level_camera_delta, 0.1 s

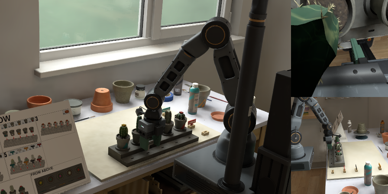R 71 771 1538, -2 100 3, 75 -1 66, 51. Base. Camera 846, 2 35 94, 100 -7 0

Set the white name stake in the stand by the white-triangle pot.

R502503501500499500491 B500500500
